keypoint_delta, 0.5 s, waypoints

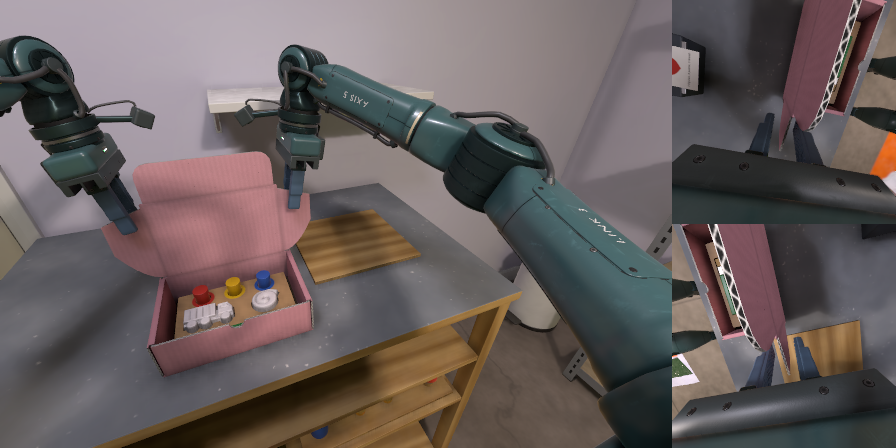R -82 231 478, -16 98 -6, -37 0 93, 28. L -320 225 386, 16 99 5, 36 -1 -93, 28. Base. Head -21 31. Camera 415, 0 51 86, 100 0 0

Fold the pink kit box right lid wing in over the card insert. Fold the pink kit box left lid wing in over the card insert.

R500500499490501526511501474 L500500499490501525511501474 B500500500 E500500
